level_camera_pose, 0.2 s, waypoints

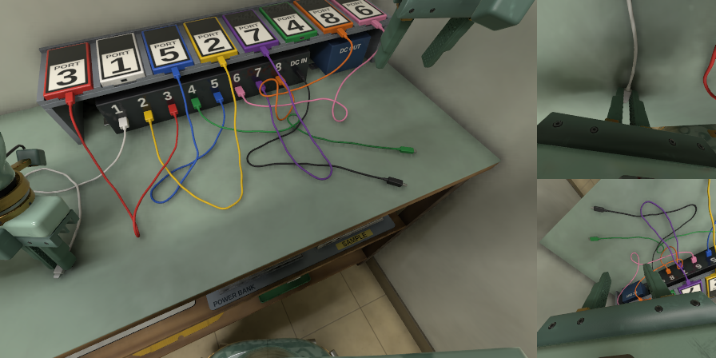R 184 190 316, -1 97 26, -100 0 -5, 55. L -318 386 102, -1 97 -26, 100 0 -4, 11. Base. Head -3 57. Camera 1222, 0 84 54, 100 0 0
R546548329499597526400500495055 L420597276499597474600500496011 B500500500 E500500

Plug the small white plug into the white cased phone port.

L421590278500597474600500501000
